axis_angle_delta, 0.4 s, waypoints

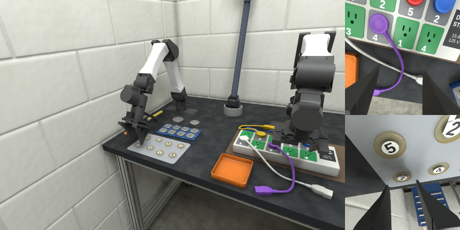R 496 -276 26, 55 3 -83, -4 100 1, 48. L 397 294 101, -10 0 -100, -3 100 0, 75. Camera 1014 251 455, -77 -50 -40, -52 85 -7

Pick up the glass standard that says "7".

right position: -0.2 0.1 -1.0; rotation: -0.95 0.27 -0.16 0.6
left position: 0.0 0.0 0.0
